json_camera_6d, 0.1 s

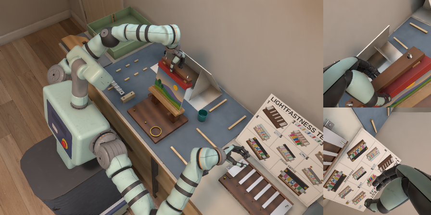R 323 206 1037, 88 47 7, 31 -68 66, 29, tips 12 18 104, 18 60 105, 4 60 105. L 64 -177 1232, -24 77 59, -68 30 -67, 39, tips 12 -14 104, 18 -65 105, 4 -65 105. Base. Camera 1192, 1 -58 -81
{"right": {"position": [0.323, 0.206, 1.037], "rotation": [-0.363, 0.559, 0.745, 0.313, -0.680, 0.663], "gripper": 0.029, "thumb": [0.012, 0.018, 0.104], "index": [0.018, 0.060, 0.105], "middle": [0.004, 0.060, 0.105]}, "left": {"position": [0.064, -0.177, 1.232], "rotation": [0.688, 0.564, -0.456, -0.685, 0.296, -0.666], "gripper": 0.039, "thumb": [0.012, -0.014, 0.104], "index": [0.018, -0.065, 0.105], "middle": [0.004, -0.065, 0.105]}, "base": [0.000, 0.000, 0.000]}

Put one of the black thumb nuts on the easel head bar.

{"right": {"position": [0.323, 0.206, 1.037], "rotation": [-0.363, 0.559, 0.745, 0.313, -0.681, 0.663], "gripper": 0.029, "thumb": [0.012, 0.018, 0.104], "index": [0.018, 0.059, 0.105], "middle": [0.004, 0.059, 0.105]}, "left": {"position": [0.064, -0.177, 1.232], "rotation": [0.688, 0.564, -0.456, -0.685, 0.296, -0.666], "gripper": 0.042, "thumb": [0.012, -0.012, 0.105], "index": [0.018, -0.067, 0.105], "middle": [0.004, -0.067, 0.105]}, "base": [0.000, 0.000, 0.000]}
